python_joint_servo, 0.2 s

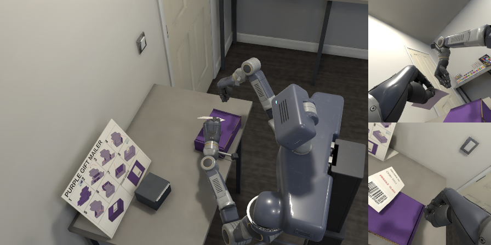R joints 71 44 -25 95 48 -102 -15, 427 -483 1039, 2 14 -99, 99 -11 0, 0, tips 14 39 124, 21 48 125, 4 49 125, -13 51 122, -27 53 109. L joints -32 29 -21 70 117 -26 -102, 410 -322 1059, 20 -90 -39, -9 38 -92, 0, tips 15 -40 124, 17 -50 125, 6 -45 63, -10 -42 56, -22 -41 52. Torso joints 631. Base. Camera 21 813 2377, 30 -61 -74, -93 -34 -9
right.servo_j([1.240, 0.773, -0.431, 1.650, 0.831, -1.775, -0.266])
right.gripper.move(0.000)
right.move_thumb(0.014, 0.039, 0.124)
right.move_index(0.021, 0.048, 0.125)
right.move_middle(0.004, 0.049, 0.125)
right.move_ring(-0.013, 0.051, 0.122)
right.move_little(-0.027, 0.053, 0.109)
left.servo_j([-0.561, 0.508, -0.370, 1.222, 2.043, -0.450, -1.781])
left.gripper.move(0.000)
left.move_thumb(0.015, -0.040, 0.124)
left.move_index(0.017, -0.050, 0.125)
left.move_middle(0.006, -0.045, 0.063)
left.move_ring(-0.010, -0.042, 0.056)
left.move_little(-0.022, -0.041, 0.052)
torso.move(0.631)
base.move(0.000, 0.000, 0.000)

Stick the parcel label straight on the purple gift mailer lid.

right.servo_j([1.239, 0.773, -0.431, 1.650, 0.831, -1.776, -0.265])
right.move_thumb(0.014, 0.042, 0.123)
right.move_index(0.022, 0.049, 0.125)
right.move_ring(-0.013, 0.052, 0.122)
left.servo_j([-0.730, 0.565, -0.270, 1.106, 2.149, -0.404, -1.942])
left.move_thumb(0.017, -0.048, 0.121)
left.move_index(0.019, -0.042, 0.122)
left.move_ring(-0.011, -0.042, 0.056)
left.move_little(-0.021, -0.041, 0.052)
